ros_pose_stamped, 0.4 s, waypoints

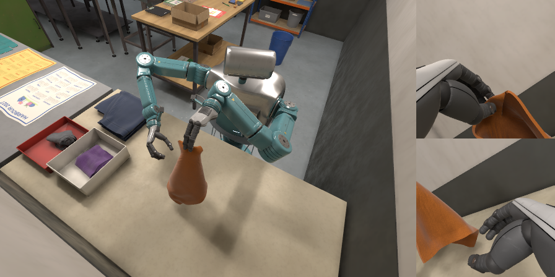R 575 -114 946, 4 94 -33, 100 -4 0, 39, tips 15 20 124, 21 74 126, 4 74 125. L 619 48 1178, 69 11 -71, -69 -18 -70, 1, tips 15 -43 122, 22 -59 126, 4 -58 126. Base. Camera 907 268 1684, -54 -29 -79, -55 83 7
right_pose: {position: {x: 0.5746, y: -0.1143, z: 0.9461}, orientation: {x: -0.587, y: -0.566, z: -0.418, w: 0.401}}
right_gripper: {position: 0.0386}
right_thumb: {thumb_x: 0.0146, thumb_y: 0.0200, thumb_z: 0.1244}
right_index: {index_x: 0.0214, index_y: 0.0737, index_z: 0.1255}
right_middle: {middle_x: 0.0043, middle_y: 0.0735, middle_z: 0.1254}
left_pose: {position: {x: 0.6186, y: 0.0479, z: 1.1784}, orientation: {x: -0.725, y: 0.575, z: -0.255, w: 0.280}}
left_gripper: {position: 0.0008}
left_thumb: {thumb_x: 0.0153, thumb_y: -0.0429, thumb_z: 0.1224}
left_index: {index_x: 0.0222, index_y: -0.0590, index_z: 0.1257}
left_middle: {middle_x: 0.0044, middle_y: -0.0583, middle_z: 0.1261}
base: {forward: 0.0000, left: 0.0000, turn_left: 0.000}

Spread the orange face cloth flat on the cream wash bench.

right_pose: {position: {x: 0.5937, y: -0.1148, z: 0.9548}, orientation: {x: -0.598, y: -0.537, z: -0.443, w: 0.396}}
right_thumb: {thumb_x: 0.0147, thumb_y: 0.0197, thumb_z: 0.1244}
right_index: {index_x: 0.0214, index_y: 0.0738, index_z: 0.1255}
right_middle: {middle_x: 0.0043, middle_y: 0.0727, middle_z: 0.1253}
left_pose: {position: {x: 0.6502, y: 0.0452, z: 1.1746}, orientation: {x: -0.772, y: 0.484, z: -0.259, w: 0.319}}
left_gripper: {position: 0.0000}
left_thumb: {thumb_x: 0.0179, thumb_y: -0.0604, thumb_z: 0.1146}
left_index: {index_x: 0.0198, index_y: -0.0431, index_z: 0.1195}
left_middle: {middle_x: 0.0047, middle_y: -0.0499, middle_z: 0.1220}
base: {forward: 0.0000, left: -0.0002, turn_left: 0.000}
